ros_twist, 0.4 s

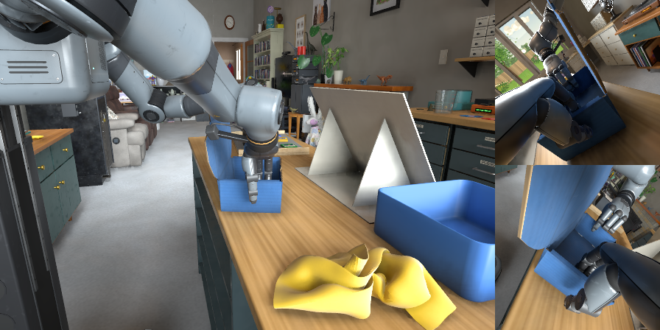R 433 -132 851, 1 1 -100, 30 95 1, 30, tips 17 21 124, 25 68 125, 6 67 125, -14 63 121. L 491 66 857, -11 -34 -93, 29 89 -36, 6, tips 22 -25 125, 24 -49 120, 6 -45 73, -13 -40 67. Base. Camera 250 -754 1096, 25 93 -27, 96 -27 -1

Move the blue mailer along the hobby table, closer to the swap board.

right_twist: {linear: {x: 0.000, y: 0.000, z: 0.000}, angular: {x: 0.00, y: 0.00, z: 0.00}}
right_gripper: {position: 0.014}
right_thumb: {thumb_x: 0.000, thumb_y: 0.017, thumb_z: 0.000}
right_index: {index_x: -0.002, index_y: -0.019, index_z: 0.000}
right_middle: {middle_x: 0.000, middle_y: -0.015, middle_z: 0.000}
right_ring: {ring_x: 0.001, ring_y: -0.005, ring_z: 0.000}
left_twist: {linear: {x: 0.000, y: 0.000, z: 0.000}, angular: {x: 0.00, y: 0.00, z: 0.00}}
left_gripper: {position: 0.000}
left_thumb: {thumb_x: 0.000, thumb_y: 0.000, thumb_z: 0.000}
left_index: {index_x: 0.000, index_y: 0.000, index_z: 0.000}
left_middle: {middle_x: 0.000, middle_y: 0.000, middle_z: 0.000}
left_ring: {ring_x: 0.000, ring_y: 0.000, ring_z: 0.000}
cmd_vel: {linear: {x: 0.000, y: 0.000}, angular: {z: 0.000}}
